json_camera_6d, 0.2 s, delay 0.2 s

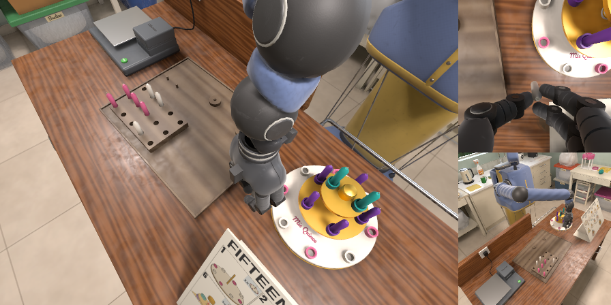R 49 83 487, 4 51 86, 58 69 -44, 2, tips 0 -13 176, 15 16 179, -15 7 177. Camera 594, 0 -50 -86
{"arm": {"position": [0.049, 0.083, 0.487], "rotation": [0.812, -0.515, 0.275, 0.583, 0.686, -0.436], "gripper": 0.002, "thumb": [0.000, -0.013, 0.176], "index": [0.015, 0.016, 0.179], "middle": [-0.015, 0.007, 0.177]}}

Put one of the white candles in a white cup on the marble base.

{"arm": {"position": [0.103, 0.129, 0.465], "rotation": [0.857, -0.455, 0.240, 0.513, 0.720, -0.467], "gripper": 0.000, "thumb": [0.000, -0.008, 0.175], "index": [0.015, 0.009, 0.176], "middle": [-0.015, 0.007, 0.177]}}
